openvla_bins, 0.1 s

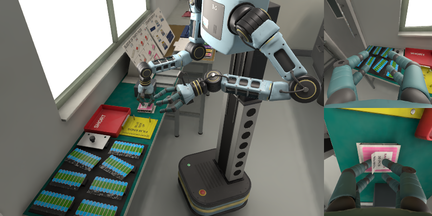R -88 -35 1442, 2 74 67, -99 -8 12, 16, tips 18 -16 131, 19 16 131, -19 16 131, -19 -16 131. L -6 -18 963, -92 39 4, -15 -44 88, 40, tips 19 28 131, 19 -28 131, -19 -28 131, -19 28 131. Base. Camera 1675, -3 -80 -60

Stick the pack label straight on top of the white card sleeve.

128 129 129 127 132 123 39 129 127 128 128 128 128 128 128 128 128 128 128 128 128 128 128 128 128 90 128 128 128 128 128 128 128 128 128 128 128 128 128 128 128
